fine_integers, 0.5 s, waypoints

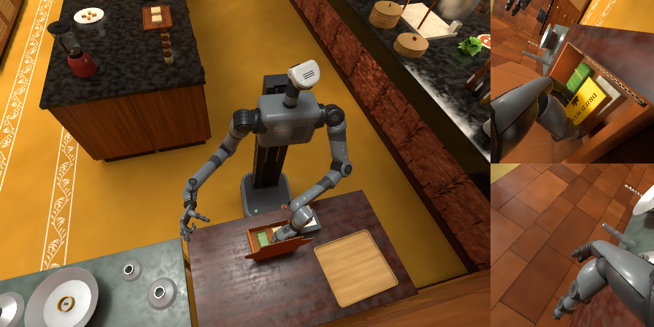R 503 -490 270, 77 62 15, 62 -78 7, 96, tips 17 -13 122, 29 106 123, 6 107 125, -13 40 67. L 560 -77 51, 35 4 -94, -11 99 0, 50, tips 17 -13 124, 27 -80 125, 6 -79 125, -14 -43 56. Base. Camera 882 -341 1419, -52 9 -85, 13 99 2
50322,-49001,26969,-16738,-6579,-19885,9600,1683,-1295,12185,2906,10596,12350,560,10700,12461,-1311,4042,6714,55994,-7665,5079,-1512,27829,289,5031,1731,-1269,12376,2654,-7969,12466,560,-7931,12485,-1360,-4321,5623,0,0,0

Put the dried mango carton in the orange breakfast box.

50318,-49000,26977,-16739,-6581,-19886,9600,1682,-1266,12195,2905,10594,12350,560,10697,12462,-1294,4043,6703,56000,-7635,5360,-1509,27826,291,5842,1721,-813,12377,2658,-8321,12476,560,-8380,12495,-1351,-4331,5625,0,2,2
